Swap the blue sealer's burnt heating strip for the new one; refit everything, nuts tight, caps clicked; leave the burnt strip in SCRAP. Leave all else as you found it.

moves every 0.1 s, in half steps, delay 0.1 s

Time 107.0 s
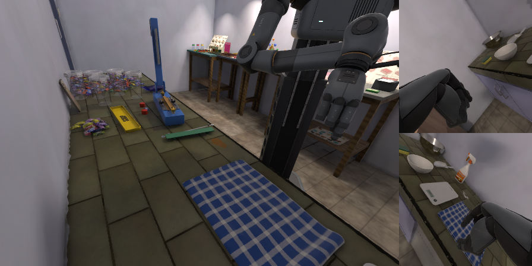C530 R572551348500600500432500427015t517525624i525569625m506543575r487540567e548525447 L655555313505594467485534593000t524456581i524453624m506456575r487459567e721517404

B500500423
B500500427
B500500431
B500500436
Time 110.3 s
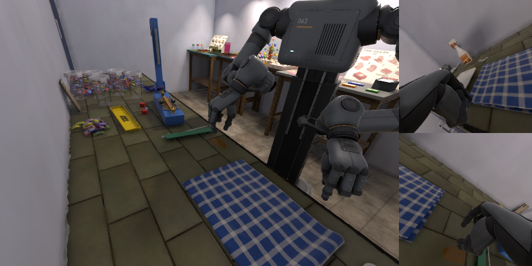C530 R521578393500600500405500467015t517525624i525569625m506543575r487540567e545553489 L578583324489594468530534589000t524456581i524453624m506456575r487459567e682545375

hold
hold
R489500511
R477498522500502500500
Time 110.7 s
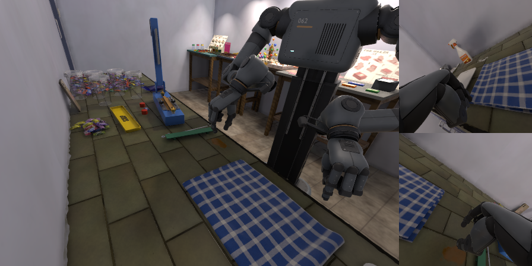C530 R521578393500600500405500467015t517525624i525569625m506543575r487540567e545552489 L578582324489594468530534589000t524456581i524453624m506456575r487459567e681545375

R461498542500504500500
R447498556500506500500
R433496570500506500500
R424494580500508500500e484490567
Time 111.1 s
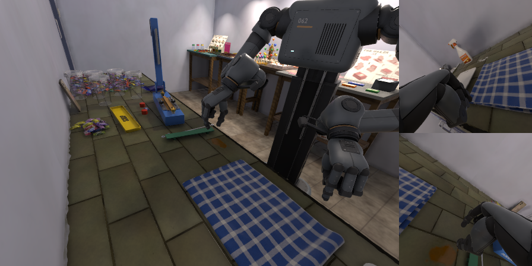C530 R511577403500600500404500470015t517525624i525569625m506543575r487540567e543552499 L578582324489594468530534589000t524456581i524453624m506456575r487459567e681545375

R419494584500508500500e484486569
R419494584500508500500e490484566
R420494581500508500500e494482561
R419496582500508500500e494482556
